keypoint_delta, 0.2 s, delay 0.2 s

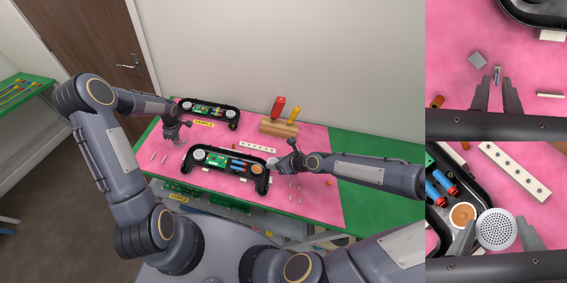R 273 629 361, -32 82 47, 83 0 55, 57. L -187 660 508, 0 100 0, -27 0 -96, 17. Base. Camera 716, 0 80 61, 100 0 0

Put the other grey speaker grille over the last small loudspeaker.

R446517499497499483465500489 L500500500 B500500500
